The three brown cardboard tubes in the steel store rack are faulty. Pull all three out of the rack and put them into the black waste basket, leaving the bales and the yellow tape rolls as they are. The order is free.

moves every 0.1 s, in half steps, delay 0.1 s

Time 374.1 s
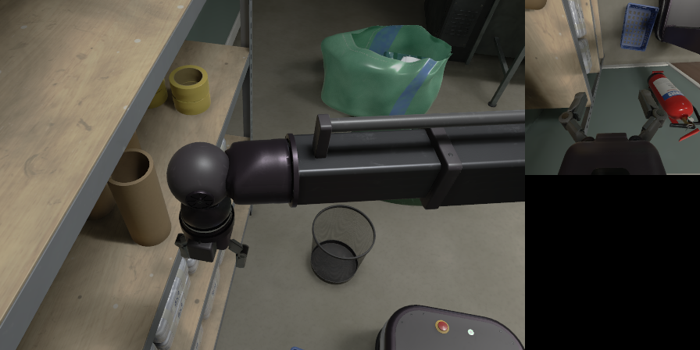C550 R481638326500600500598500480070e505589327

hold
R500504500
R500514500e500514500
R500528500e500530500
R500542500e500538500
R501554501e500544500
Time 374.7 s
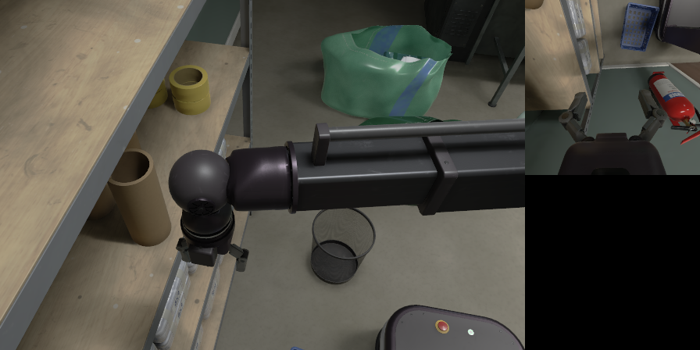C550 R481643325500600500598500480070e505594327

R501556501e500546500
R499556501e500544500
R499556501e499544501
R500556500e500544500
R501558501e500544500
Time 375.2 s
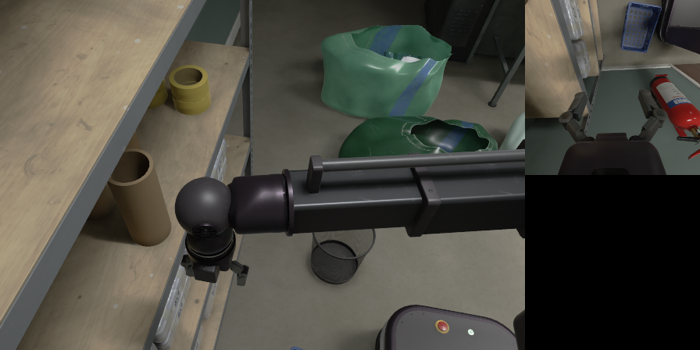C550 R481656326500600500598500480070e505607327

R500556500e500544500
R500556500e500544500
R500552500e500544500
R501540501e500542500
R501524501e500524500
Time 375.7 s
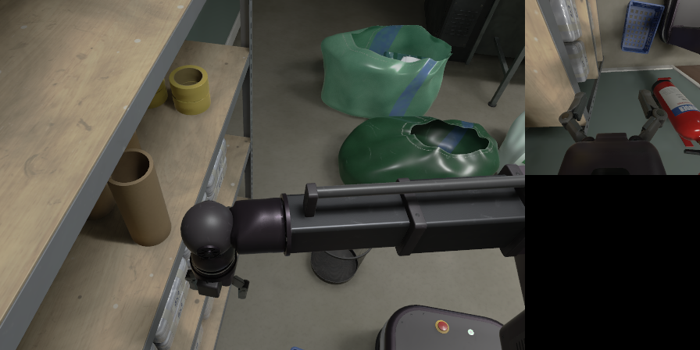C550 R481667325500600500598500480070e505617327

R500506500
hold
hold
hold
R506498528506492500479
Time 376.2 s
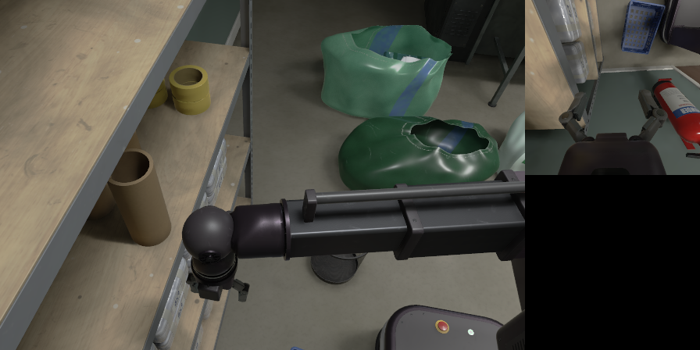C550 R481669325500600500598500480070e505620327

R510498558511484500500
R515498579517476500500
R516498586521470498500
R516496589523470500500
R515492588524470501500
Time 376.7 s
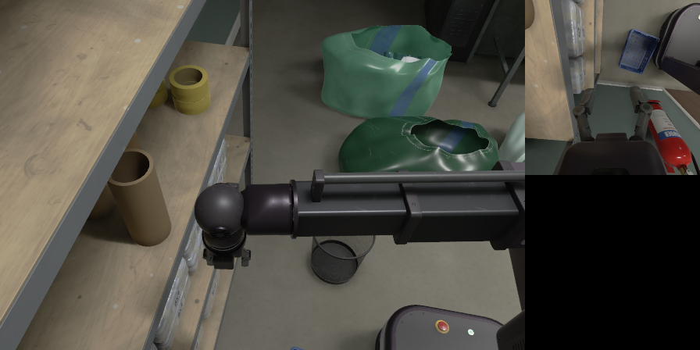C550 R485668345499599515600500503049e510620337

R512490585525468503500
R508490578524468504500
R506488571523468505500
R505486566523468505500
R502484561523468508500
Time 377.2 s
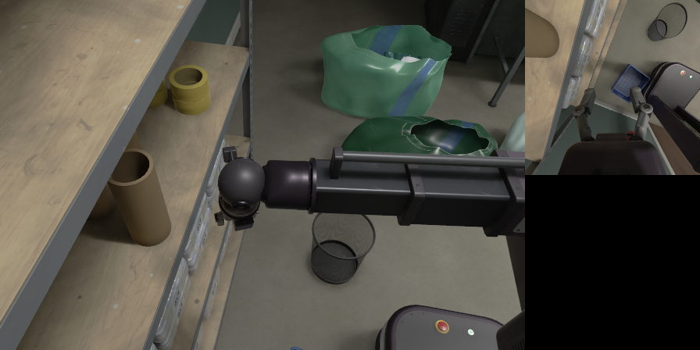C550 R487666364490594533596500529049e516620345

R499482555521470510500
R498480548520470511500
R495480542521468513500
R495478537520468514500
R492478531519470513500
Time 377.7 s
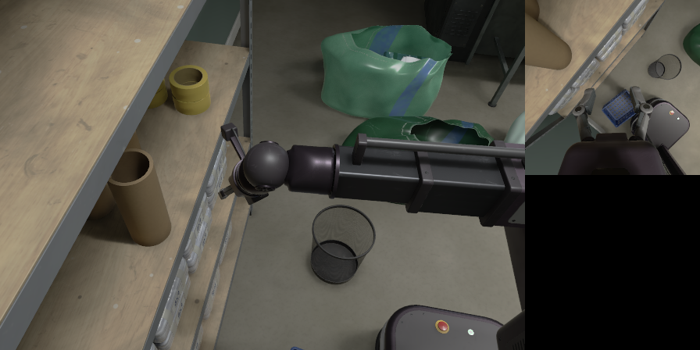C550 R487661378470584544583500556049e525620352

R490474524519470515500
R490474518517468517500
R493474513516468518500
R490472507516470518500
R487470502514470520500
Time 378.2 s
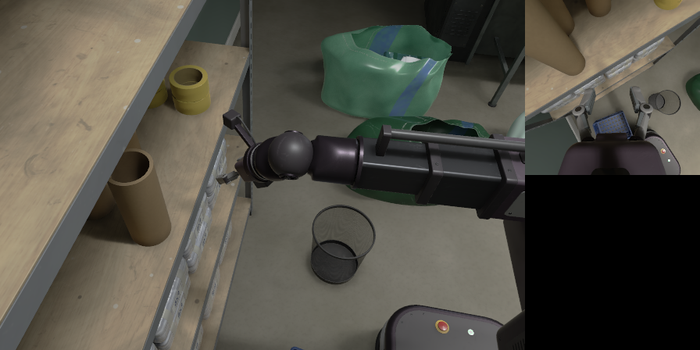C550 R484654383443569544561500579049e536620357

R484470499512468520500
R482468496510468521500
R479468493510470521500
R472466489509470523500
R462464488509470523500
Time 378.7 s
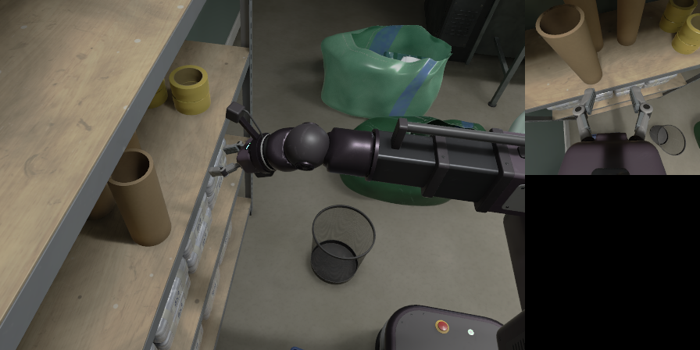C550 R478645381420553530536500593049e541620362

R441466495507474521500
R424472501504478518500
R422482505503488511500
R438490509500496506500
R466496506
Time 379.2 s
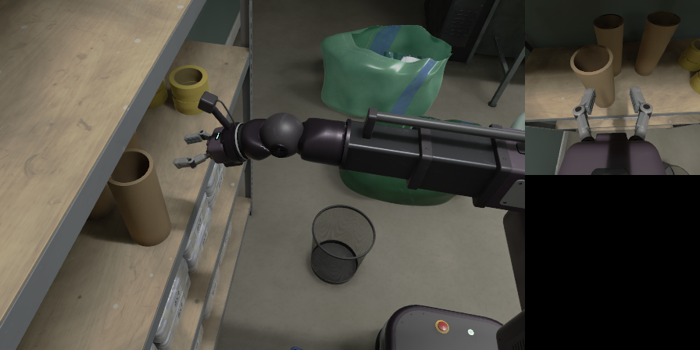C550 R460640382410540519521500598049e528620367

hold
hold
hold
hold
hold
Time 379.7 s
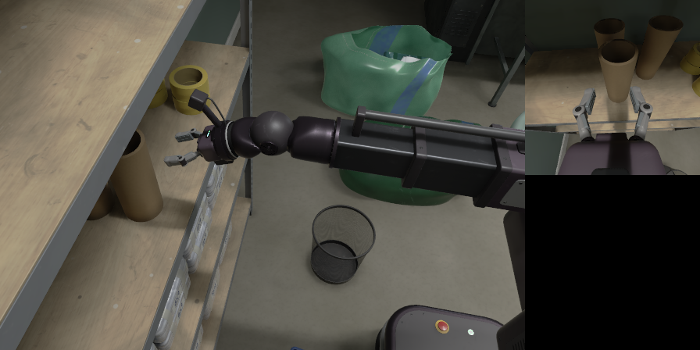C550 R459639382410540519521500598049e527620367

hold
R495500523500502500500
R491500544500506500500
R489502551500506500500
R492502545501506499500
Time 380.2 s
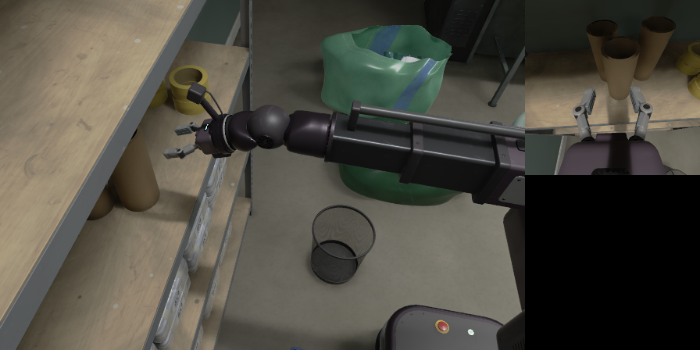C550 R458639388411540521523500597049e526620371

R496500527
hold
hold
hold
R486498517499502501500
R471498536499504501500
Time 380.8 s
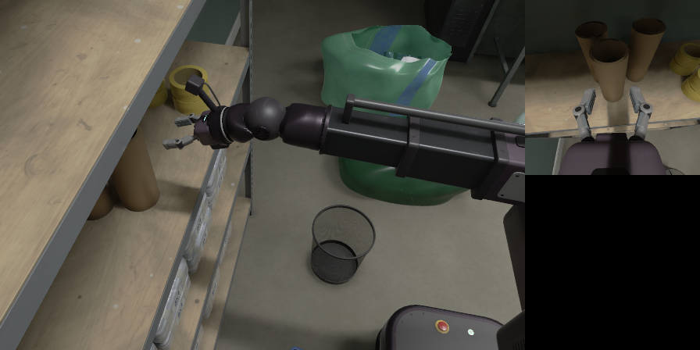C550 R457640393412541523525500597049e523620376

R465498541501504501500
R471498536501504501500
R485498521
hold
hold
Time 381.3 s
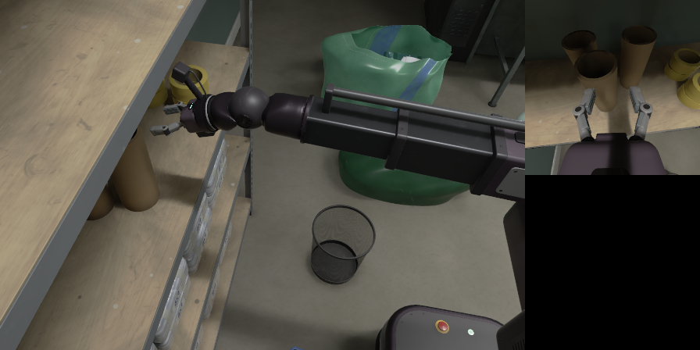C550 R450639401412540526528500596049e517620381

hold
R475500509
R451500516
R431502522
R428506522500500497500
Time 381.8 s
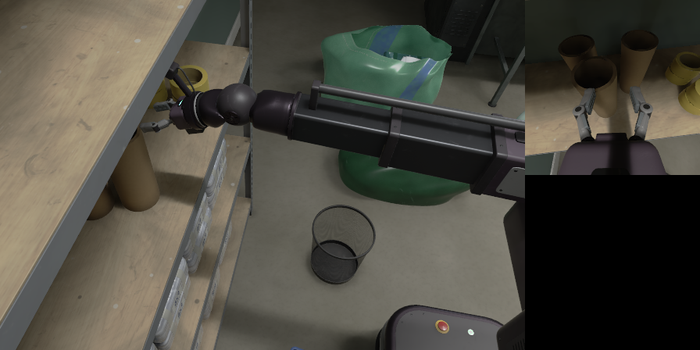C550 R441639404412540526528500596049e508620384

R439514519497500492500
R458522515496500487500
R476526507496500484500
R489526503494500483500
R493524501496500484500
